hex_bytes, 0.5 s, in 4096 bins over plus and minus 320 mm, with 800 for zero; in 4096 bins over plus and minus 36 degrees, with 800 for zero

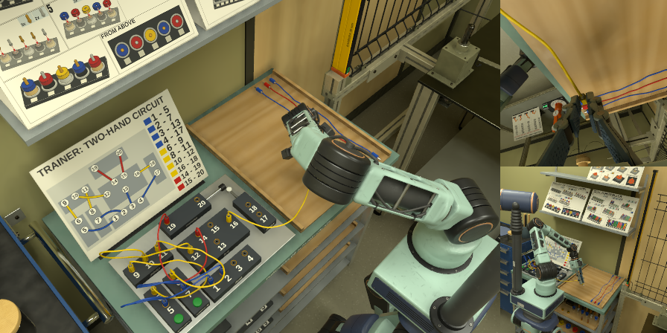R 247 1086 855, 42 87 27, -56 2 83, 13. Base. Camera 1208, 1 80 61, 100 -1 0

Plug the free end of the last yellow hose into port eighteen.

8CB84963F7FDDF472FFFF800800800
